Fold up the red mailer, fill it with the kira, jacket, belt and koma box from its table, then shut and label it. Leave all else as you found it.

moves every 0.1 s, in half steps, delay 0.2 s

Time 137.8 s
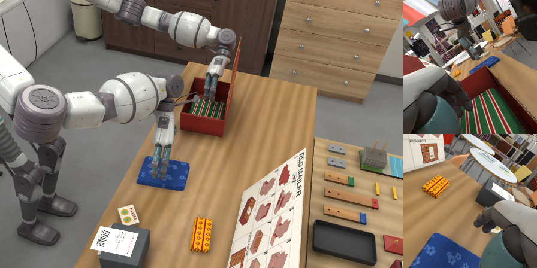C542 R483740485500600498484498401119t522473644i530643646m506643647e406659440 L525744587493593465519536591072t521492652i530399654m506400654e434689660

L500514500508500498500
L499516502509500497500t501498501
L500514500511500498500t500498500
L498512499511500498500t500497500
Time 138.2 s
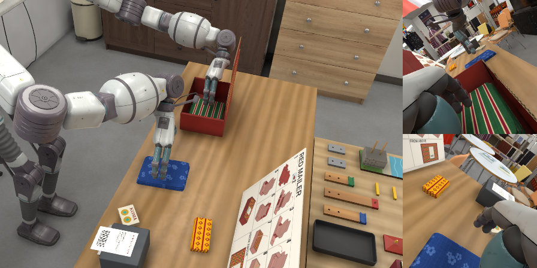C542 R483740485500600498484498401119t522473644i530643646m506643647e406659440 L525747587494596471519529594089t521499653i530390655m506390654e434688660

L499508497511500498500t500497500
L498506499512500496500t500497500
L500502500514500497500
L500500500514500497500
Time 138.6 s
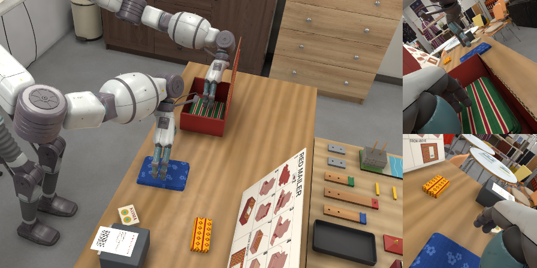C542 R483740485500600498484498401119t522473644i530643646m506643647e406659440 L525749587495598479520521596086t522496653i530390655m506390654e434688660

L499490497514500497500
L499482497515500496500
L499464497512500496500
L498450499508500498500e508474517
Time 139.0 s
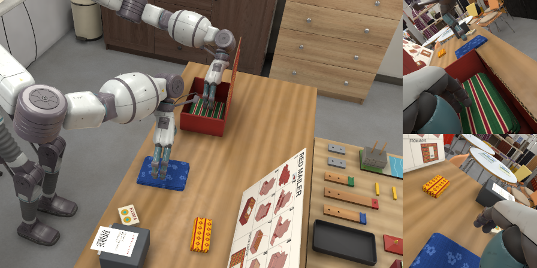C542 R483740485500600498484498401119t522473644i530643646m506643647e406659440 L525748587497599489520511597085t522495653i530390655m506390654e435686661

L498430503499500502500e506472523
L497414515491498503500
L488414538486488503500
L480422564489476502500
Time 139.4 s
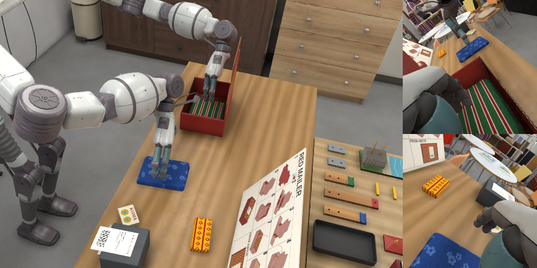C542 R483740484500600498484498401119t522473644i530643646m506643647e406659440 L525736588499600492520508598085t522495653i530390655m506390654e437681664

L472438587492468502500
L469452598494462501500
L467462601494460501500e416466615
L467464601496460499500
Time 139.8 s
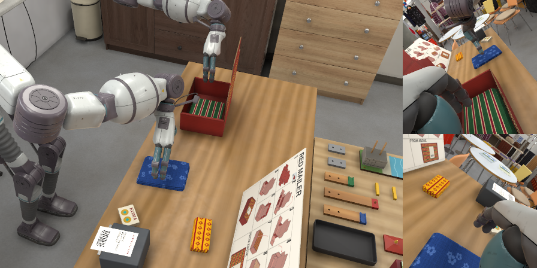C542 R483740485500600498484498401119t522473644i530643646m506643647e406659440 L520721601500599486503514599085t522495653i530390655m506390654e429678680

L467462601497460501500
L468464597497460501500
L472470583497468501500
L480478561497476501500
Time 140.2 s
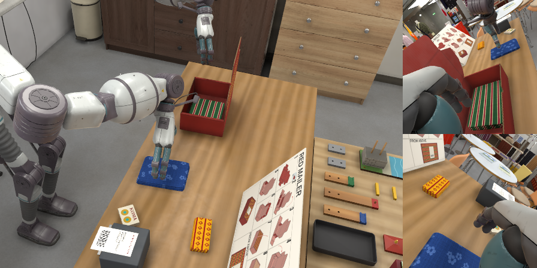C542 R483740485500600498484498401119t522473644i530643646m506643647e406659440 L514713621505599485474516595085t522495653i530390655m506390654e411669702

L490490532
L498498511500494500500
hold
L500500500500500500500
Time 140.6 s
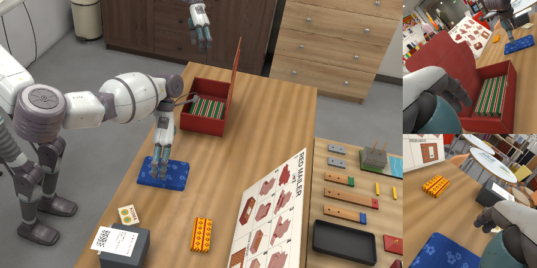C542 R483740485500600498484498401119t522473644i530643646m506643647e406659440 L510709631507598484461517590085t522495653i530390655m506390654e400659714

hold
hold
R501516498
R502534497
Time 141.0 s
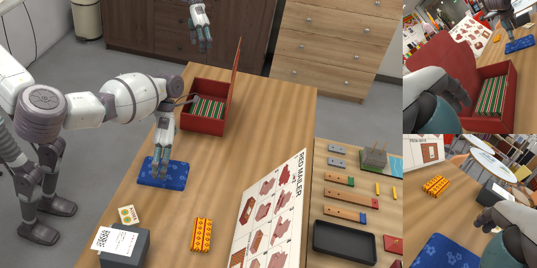C542 R483740485500600498484498401119t522473644i530643646m506643647e406659440 L510709631507598484461517590085t522495653i530390655m506390654e399659715

R502554497
R504558498
R501554498e501520513
R500540500
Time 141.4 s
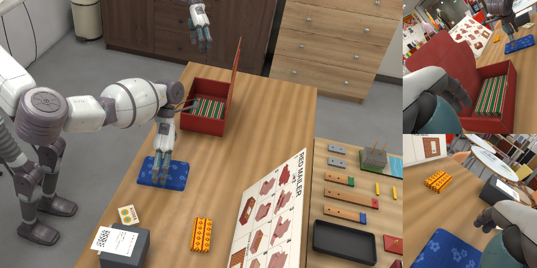C542 R484748484500600498484498401119t522473644i530643646m506643647e406662441 L510709631507598484461517590085t522495653i530390655m506390654e399659715

R500520500
hold
hold
hold
